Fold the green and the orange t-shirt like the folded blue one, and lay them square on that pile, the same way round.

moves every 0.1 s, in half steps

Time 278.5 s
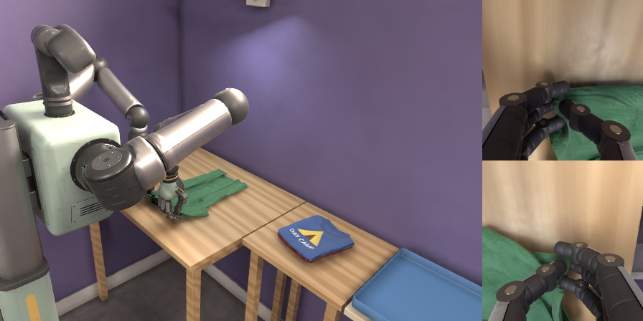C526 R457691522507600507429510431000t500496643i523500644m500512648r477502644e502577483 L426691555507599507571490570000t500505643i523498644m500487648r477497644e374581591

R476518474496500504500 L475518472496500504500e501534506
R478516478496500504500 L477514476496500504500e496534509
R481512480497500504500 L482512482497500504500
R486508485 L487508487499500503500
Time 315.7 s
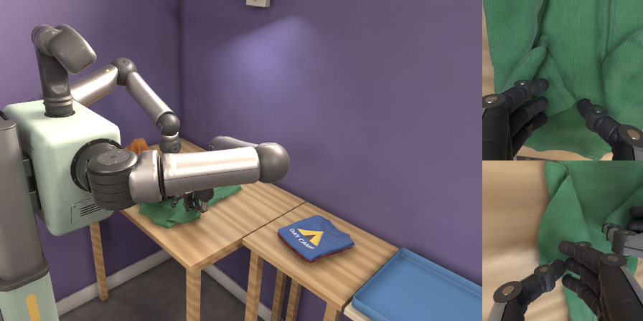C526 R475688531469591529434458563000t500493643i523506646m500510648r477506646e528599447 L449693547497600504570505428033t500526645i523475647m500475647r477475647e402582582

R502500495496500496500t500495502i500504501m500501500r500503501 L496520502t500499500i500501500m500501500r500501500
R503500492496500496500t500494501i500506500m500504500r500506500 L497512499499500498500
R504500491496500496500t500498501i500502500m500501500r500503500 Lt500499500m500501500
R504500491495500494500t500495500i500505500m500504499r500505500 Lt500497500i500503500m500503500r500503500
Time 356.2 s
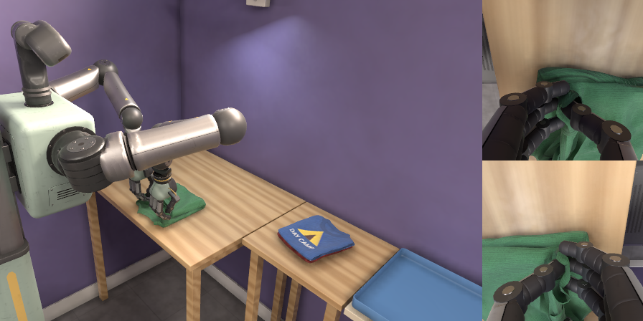C526 R451690524502599515428512432000t500494643i523505645m500512646r477505644e501588474 L427690550515599502571488570000t500507644i523498644m500489648r477497644e379588603

hold
hold
L499498498
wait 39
R498502496 L498502496
R496504496 L497504495
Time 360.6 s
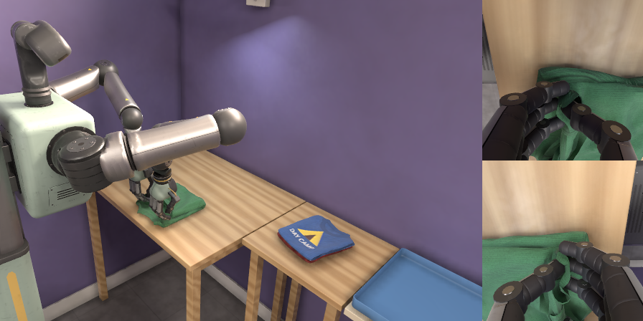C526 R451691524503599515428512432000t500494643i523505645m500512646r477505644e501588474 L427691549515599502571488570000t500507644i523498644m500489648r477497644e379588602

R494506492 L494506492
R493508490 L491508491
R492508488 L491508491
R490506489 L491506491
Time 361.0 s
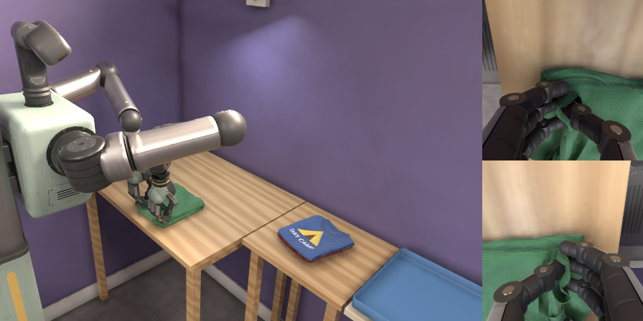C526 R450692522503599515428512432000t500494643i523505645m500512647r477505644e502589475 L425692548515599502571488570000t500507644i523498644m500489648r477497644e380590602

R492502493t500504498i500501500m500494498r500501500 L492502493t500495498i500498501m500508497r500498501
R493500495498500501500t500497501i500504502m500497500r500504502 L492500493499500503500t500501500i500495502m500504498r500495502
R493500495496500502500t500491502i500508502m500501500r500508502 L495498494497500504500t500507501i500489502m500498499r500490502
R495498494497500504500t500493502i500505502m500499500r500506502 L495498494496500504500t500504501i500494502m500502499r500495502
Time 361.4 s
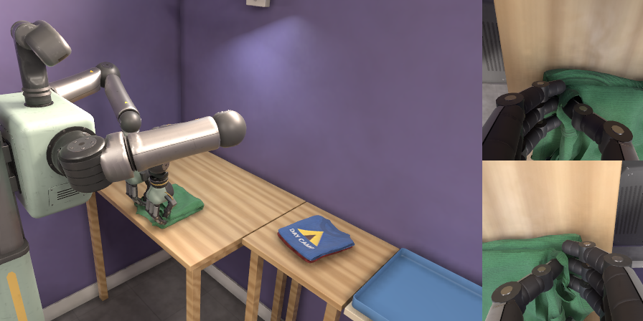C526 R448693521502599513428510431004t500490644i523510646m500512647r477509646e501590475 L424693546513599501571490570004t500510644i523492646m500489647r477491646e381590602

R496498496496498504500t500490502i500507501m500504500r500507501 L495498494496500504500t500508501i500493501m500498499r500494501
R496498496496498504500t500496501i500502500m500501500r500502500 L496498496496500504500t500504501i500498501m500499500r500498501
R494500496496500504500t500495500i500505500m500505500r500505500 L496498496496500504500t500507501i500495500m500496500r500495500
R494500496496500504500t500499500i500501500m500501500r500502500 L496500496497500504500t500501500i500498500m500499500r500498500
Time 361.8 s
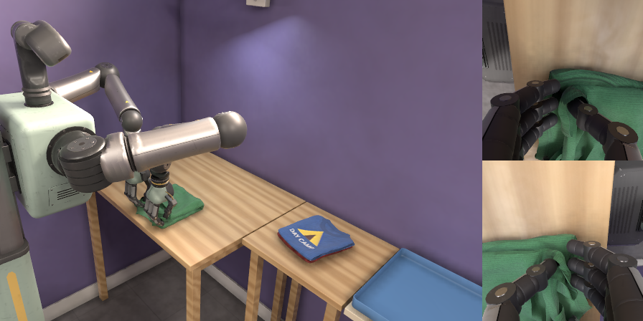C526 R447693520498599510428505431013t500484645i523515647m500515647r477514646e502590474 L423693545510599498571495570011t500516645i523487647m500487647r477487647e380590602

R495498494497500504500t500496500i500504500m500505500r500505500e499496498 L496500496497500504500t500504500i500495500m500496500r500495500
R495498494t500498500i500502500m500502500r500502500 L493498495t500501500i500499500m500499500r500499500
R492496493t500495500i500505500m500505500r500505500 L492496493t500504500i500496500m500496500r500496500
R492494493t500498500i500502500m500501500r500501500 L492494493t500501500i500499500m500499500r500499500
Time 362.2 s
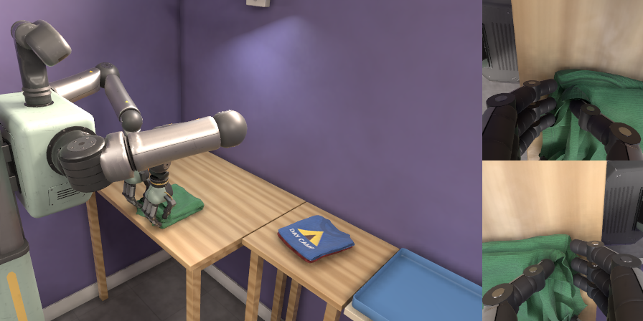C526 R446692519497600509428504431020t500480645i523518647m500518647r477518646e502589474 L422692544508600497571496570016t500518645i523484647m500484647r477484647e380590602

R494488492t500496500i500504500m500504500r500504500 L492488493t500504500i500496500m500496500r500496500
R494484492t500498500i500501500m500501500r500501500 L490484494t500501500i500499500m500499500r500499500e496484500
R494482492t500495500i500504500m500505500r500505500 L491482496t500504500i500496500m500496500r500496500
R496478493t500499500i500501500m500501500r500501500 L495478498t500501500i500499500m500499500r500499500
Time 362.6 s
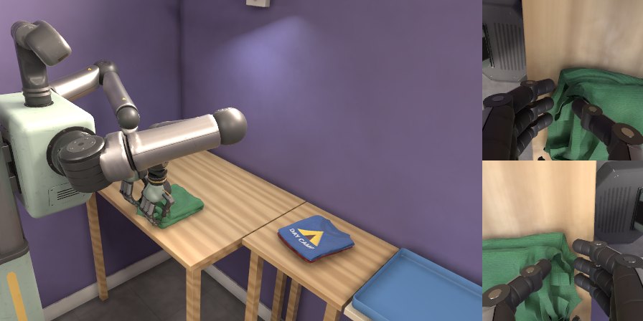C526 R445689517497600509428504431027t500477645i523521647m500521647r477521646e502588474 L420689543509600497571496570022t500520645i523481647m500481647r477481647e379588602

R500472496t500496500i500504500m500504500r500504500 L495472503t500504500i500496500m500496500r500496500
R505466497498500501500t500499500i500502500m500501500r500501500 L495466507t500501500i500499500m500499500r500499500
R512458496t500496500i500504500m500504500r500504500 L495458512t500504500i500496500m500496500r500496500
R513454496t500499500i500501500m500501500r500501500 L496454518t500501500i500499500m500499500r500499500
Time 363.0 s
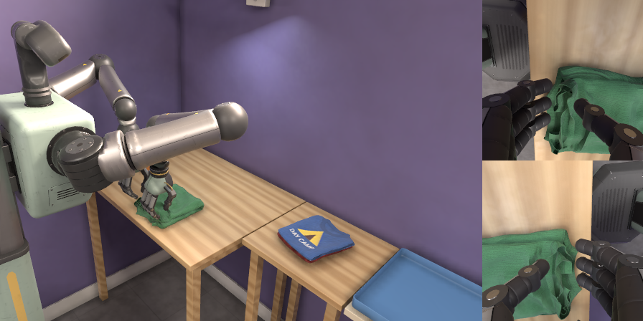C526 R447681517496600509428503431032t500475645i523524647m500524647r477524647e502583470 L420681546509600497571496570027t500523645i523479647m500479647r477479647e375583603

R516458496t500497500i500503500m500503500r500503500 L495458521t500504500i500496500m500496500r500496500
R520466499t500499500i500501500m500501500r500501500 L497466521t500501500i500499500m500499500r500499500
R528476506t500498500i500502500m500502500r500502500 L504476527498500501500t500504500i500496500m500496500r500496500
R535484512e505490475 L512482537
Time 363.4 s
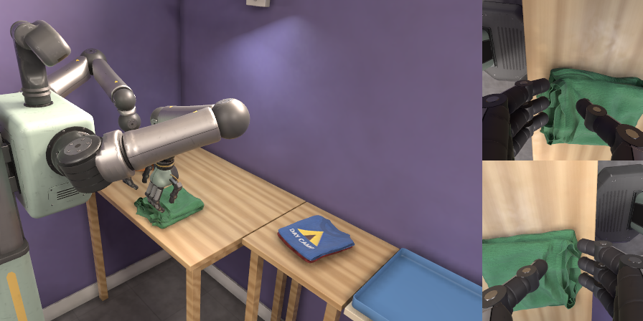C526 R453675518496600509428503431035t500473645i523526647m500526647r477526647e503579463 L420675551508600496571497570032t500526645i523476647m500476647r477476647e368579605

R547488521499498503500e505494475 L521486547496502502500
R555488529498498505500t500499500i500501500r500501500e506500477 L528488555495502503500t500501500i500500499m500499500r500500499
R563488536498500505500t500499500e505504484 L536490563494500501500t500502500i500499500m500499500r500499500
R566490538498500505500t500499500m500501500r500501500e503504492 L540490567494500501500t500501500i500499500r500499500
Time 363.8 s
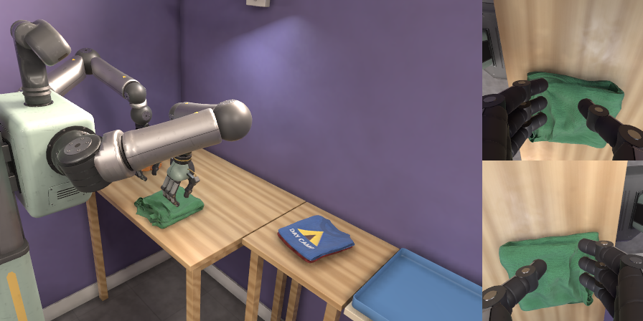C526 R465672524492599507428499430037t500472645i523527647m500526647r477527647e504578458 L427672564507599492572501569036t500528645i523474647m500474647r477474647e362579607

R566492538498500505500t500499500e501504502 L539492565495500503500t500502500i500498500m500498500r500498500
R564492539498500505500t500499500i500501500e500502509 L540492563495500503500t500501500i500499500m500499500
R558492536498498505500 L537494555495500503500i500499500m500499500
R549494531498498505500t500499500m500501500r500501500 L531496549496500502500i500499500r500499500
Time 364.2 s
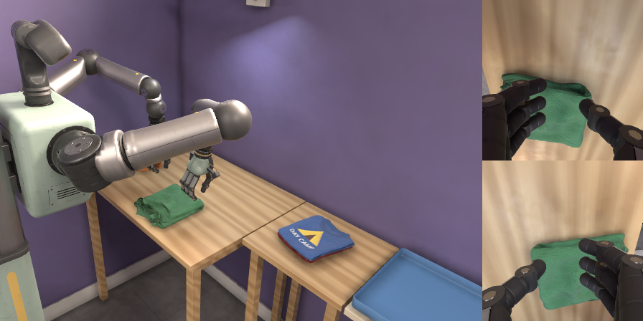C526 R478671533487599505429494430038t500471645i523527647m500527647r477527647e504578460 L435671577505599487572506569038t500529645i523473647m500473647r477473647e363580607

R535496521 L522496536497500499500t500501500m500499500
R521498512 L513496521
R509496504 L504496509500500500500
hold
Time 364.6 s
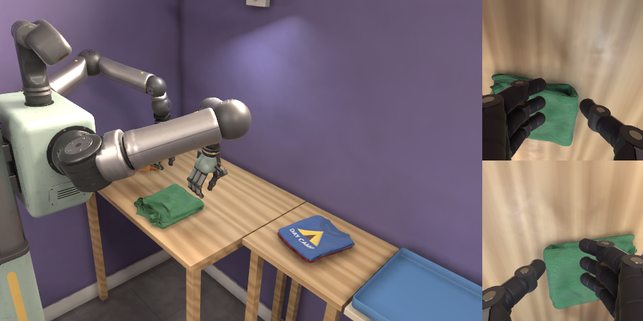C526 R483671536486599505429493430040t500471645i523528647m500528647r477528647e503579462 L438670582505599485572507569040t500529645i523472647m500472647r477473647e364580606

hold
hold
R491502500502502499500m500499500r500499500 L498502492501500497500t500499500m500501500e503494496
R482504500505502497500t500501500i500499500r500498500 L498504483504500496500e500500500
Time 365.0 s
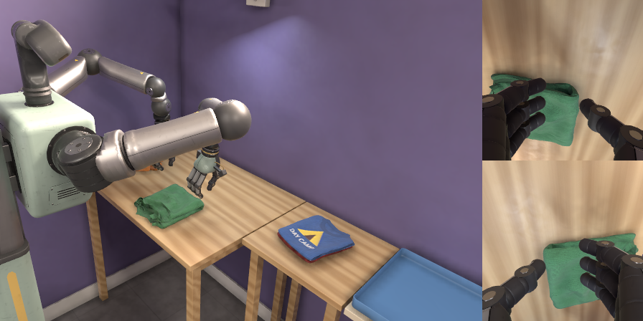C526 R482671536486599506429494430039t500471645i523528647m500528647r477528647e503579461 L438671581506599486572506569039t500529645i523472647m500472647r477473647e364579606

R470508499508502494500 L496508470507498492500i500501500r500501500e498502501
R462512499513502489500t500502500i500498500m500498500 L496512462510498488500t500498500i500502500m500502500r500502500e497506504
R453518499513502487500t500503499i500498499m500498499 L495516455513498485500t500496499
R448518499515502486500t500507498i500496499m500496499r500497499 L496520448514496484500t500493498i500503499m500504499r500503499
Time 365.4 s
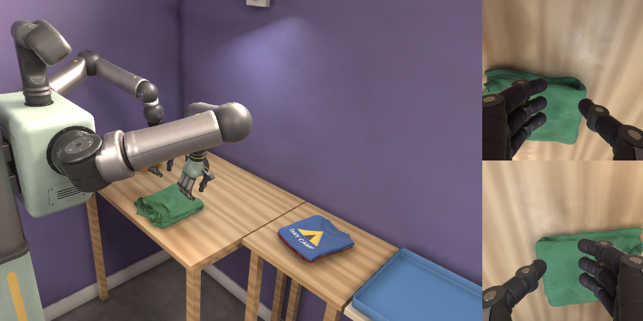C526 R473674536495599515428507431035t500473645i523526647m500526647r477526647e504580461 L438674573515599495571493570035t500527645i523474647m500474647r477474647e364580607

R445522496515504486500t500501500i500499500m500499500r500499500 L495522445514496484500t500498500i500501500m500501500r500501500
R443524497515504486500t500504500i500498500m500498500r500498500 L495522445513498482500i500502500m500502500r500501500
R445524496515502486500t500499501 L494524447513498485500t500499500i500501500m500501500
R451524496514502488500t500502500e491506536 L492526453512498487500t500499500i500501500r500501500
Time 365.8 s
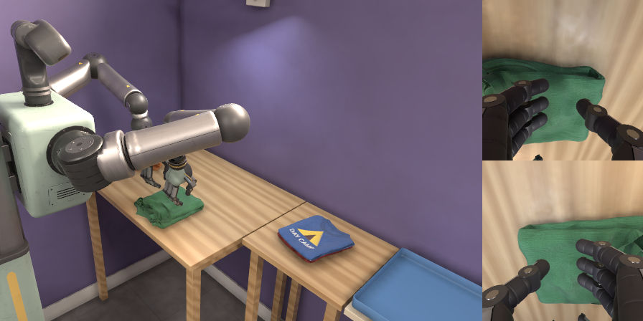C526 R462680536506596526428522434031t500475645i523524646m500524646r477524646e503583466 L437680562526596505568478570031t500525645i523476646m500476647r477475646e369583605

R458524492510502493500t500506498i500496499m500496499r500497499 L491524460508498489500t500498500
R467522492506502495500t500500501i500499500m500499500r500499500 L492522466505498493500t500495499i500503500m500503500r500502500
R476524492t500499500 L490524476t500501500i500501500m500501500
R483524493t500497501 L490526485t500501500
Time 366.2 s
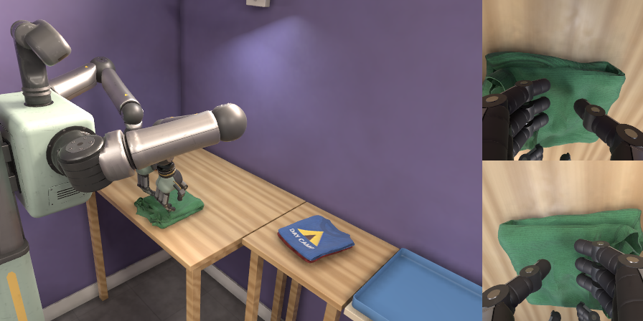C526 R456685534510595530428527436028t500477645i523522646m500522646r477523646e501585473 L436685556530595509566473570028t500523644i523477646m500478647r477477646e376586603

R485526492 L491526487
R487526493 L492524488e512514496
R489520492 L492520488e510510497
R488514490 L489516487
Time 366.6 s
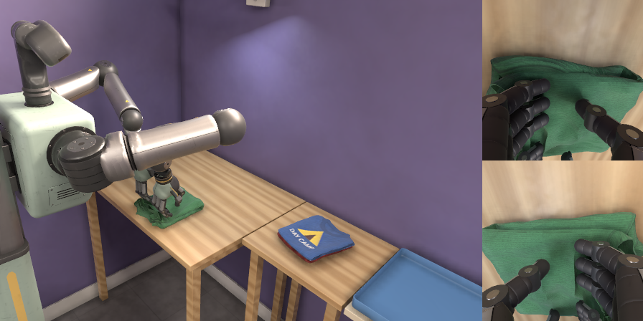C526 R454690533510595530428527436029t500476645i523522646m500523646r477523646e501589476 L434691553530595508566473570029t500524645i523477646m500477647r477477646e379589603

R485508487 L487508487
R484504486 L484504486
R483502484 L483502484
R481502480 L480500483
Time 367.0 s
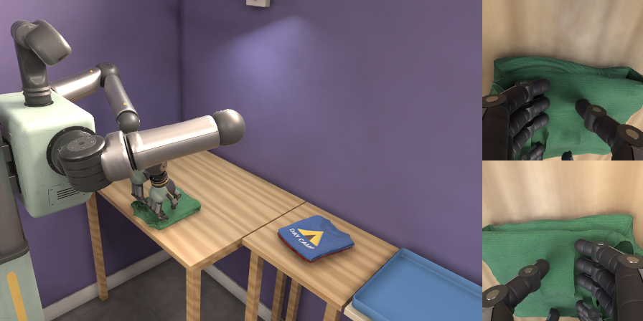C526 R450692530509595530428527436029t500476645i523522646m500522646r477523646e501590477 L431692550530595509566473570029t500524645i523477646m500477647r477477646e380590602

R480500479 L479500481
R479500481 L481500480
R480500483i500501500 L481502480
R480500483 L482500482i500500501
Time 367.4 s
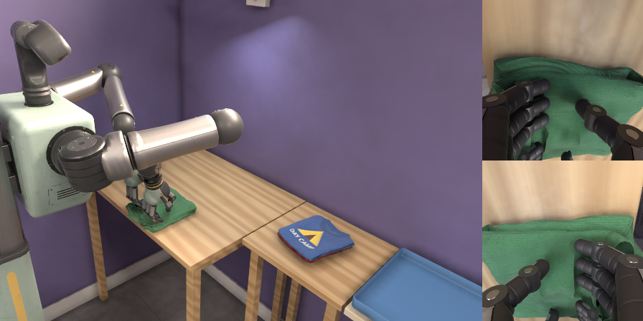C526 R447692526510595530428527436029t500476645i523522646m500522646r477523646e499590480 L427692546530595509566473570029t500524645i523477646m500478646r477477646e383590601

R487500487 L487500487
R490498489i500502501m500501500 L490498489t500501500i500499501m500499500r500499500
R492492493 L492492493
R493482495 L493482495i500498500
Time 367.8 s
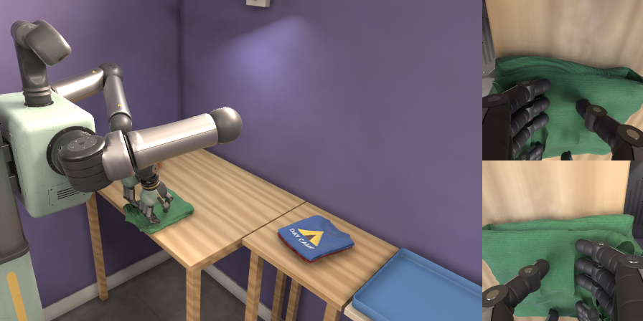C526 R445691524510595530428527436030t500476645i523523647m500523646r477523646e499590481 L426691545530595509566473570030t500525645i523478647m500477646r477477646e384590600

R496470496i500502500e496470496 L494470496i500498500
R497462495t500499500i500501500m500501500r500501500 L496462497t500501500m500499500
R498464496 L496464497
R501472497t500498500m500501500r500502500 L497470499t500502500i500499500m500498500r500499500e488474499
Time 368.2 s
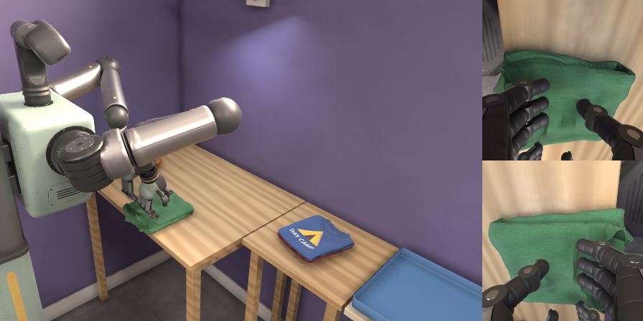C526 R445684524510595530428528436031t500475645i523524647m500524646r477524646e498583480 L425684544530595509566473570032t500525645i523476647m500476647r477477646e382584600

R505482502496500502500m500501500 L501482506498502501500m500499500e480482505
R513486509496500504500t500498500i500501500m500502500 L509488513497502504500t500502500i500498500m500498500r500498500e475494513
R527490518492498506500r500501500 L520490526496500509500e468504521
R538492526488498508500t500498500i500502500r500501500 L527492536493500513500t500502500i500498500m500498500r500498500e465504520
